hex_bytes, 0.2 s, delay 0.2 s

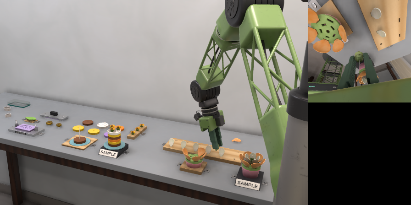R 263 607 1241, 25 95 -16, 62 -3 79, 22. Base. Camera 695, 1 32 95, 100 -2 0

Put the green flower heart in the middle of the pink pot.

9537698127AE7D7654CC4800800800
